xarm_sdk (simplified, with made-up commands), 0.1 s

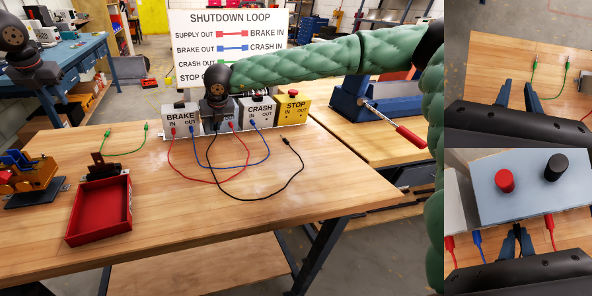R 781 -206 58, 36 -3 -93, -9 -100 0, 13. L 879 271 181, 32 -6 -95, -17 -98 0, 27. Camera 146 -27 441, 77 -25 -59, -31 -95 0
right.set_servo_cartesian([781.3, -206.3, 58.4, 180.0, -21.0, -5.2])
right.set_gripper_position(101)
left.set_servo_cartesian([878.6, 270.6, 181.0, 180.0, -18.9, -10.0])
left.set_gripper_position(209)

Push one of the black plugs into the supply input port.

right.set_servo_cartesian([794.3, -207.1, 59.4, 180.1, -22.4, -5.4])
right.set_gripper_position(1)
left.set_servo_cartesian([878.1, 270.7, 181.5, 179.9, -18.8, -9.9])
